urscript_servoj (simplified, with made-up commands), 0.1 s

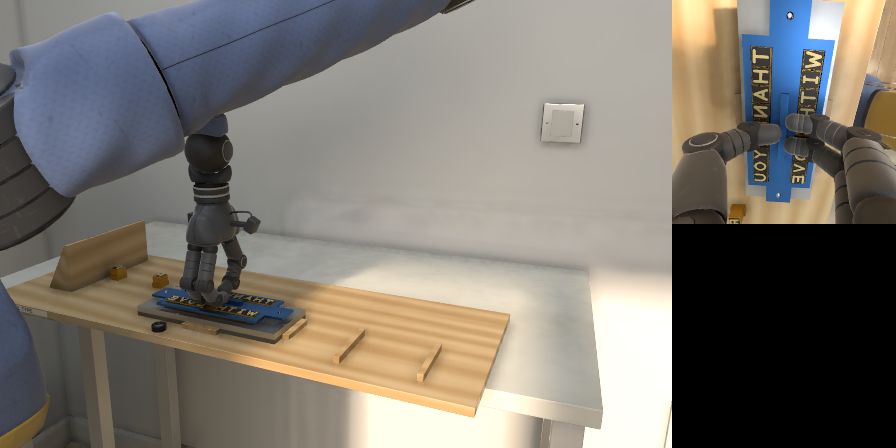R joints 116 31 -117 133 -67 7 5, 553 -111 51, 2 -2 -100, -100 -5 -2, 3, tips 0 -14 159, 15 11 160, -15 11 160. Torso joints 628. Base. Camera -232 -723 447, 87 42 -26, 44 -90 1
servoj([2.0315, 0.5406, -2.0458, 2.3205, -1.1659, 0.1176, 0.0945])
rq_move(251)
set_thumb([0.000, -0.014, 0.159])
set_index([0.015, 0.011, 0.160])
set_middle([-0.015, 0.011, 0.160])
set_torso([0.628])
set_base([0.000, 0.000, 0.0000])

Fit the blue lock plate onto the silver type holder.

servoj([2.0304, 0.5414, -2.0452, 2.3199, -1.1658, 0.1181, 0.1022])
rq_move(252)
set_thumb([0.000, -0.015, 0.159])
set_index([0.015, 0.012, 0.160])
set_middle([-0.015, 0.012, 0.160])
set_base([0.000, 0.000, -0.0002])
